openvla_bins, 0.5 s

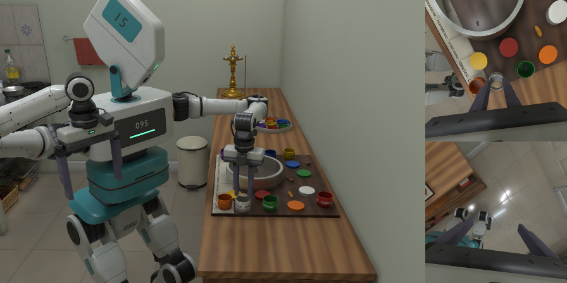R -306 111 965, 2 92 38, -70 28 -65, 128. L 106 176 1289, 1 93 38, 96 10 -28, 34. Base. Camera 1491, -1 -92 -38

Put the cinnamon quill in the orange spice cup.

128 128 128 128 128 128 255 128 130 128 128 128 128 98 128 128 128
